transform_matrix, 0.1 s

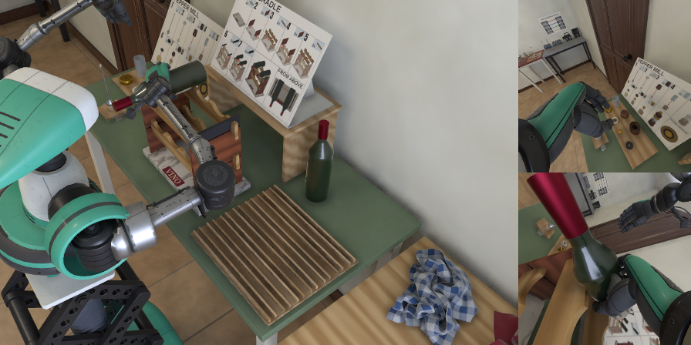R 467 237 1138, 59 28 -76, 1 94 35, 70, tips 13 9 124, 20 95 126, 4 94 126, -13 94 122, -27 91 108. L 488 514 1238, 41 2 -91, -13 -99 -8, 20, tips 15 -29 124, 21 -65 126, 4 -64 125, -13 -65 122, -27 -67 110. Base. Camera -84 -983 2087, 42 57 -71, 80 -60 0
right matrix: -0.807 0.006 0.590 0.467 0.213 0.935 0.282 0.237 -0.551 0.353 -0.756 1.138; gripper: 0.070; thumb: 0.013 0.009 0.124; index: 0.020 0.095 0.126; middle: 0.004 0.094 0.126; ring: -0.013 0.094 0.122; little: -0.027 0.091 0.108
left matrix: 0.905 -0.131 0.405 0.488 -0.154 -0.988 0.025 0.514 0.397 -0.085 -0.914 1.238; gripper: 0.020; thumb: 0.015 -0.029 0.124; index: 0.021 -0.065 0.126; middle: 0.004 -0.064 0.125; ring: -0.013 -0.065 0.122; little: -0.027 -0.067 0.110
base: 0.000 0.000 0.000

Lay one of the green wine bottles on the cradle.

right matrix: -0.807 0.004 0.591 0.467 0.209 0.937 0.279 0.237 -0.553 0.348 -0.757 1.136; gripper: 0.073; thumb: 0.013 0.007 0.124; index: 0.021 0.097 0.127; middle: 0.004 0.096 0.126; ring: -0.013 0.096 0.122; little: -0.027 0.093 0.107
left matrix: 0.905 -0.131 0.405 0.489 -0.154 -0.988 0.025 0.515 0.397 -0.084 -0.914 1.238; ring: -0.013 -0.064 0.122; little: -0.027 -0.066 0.110
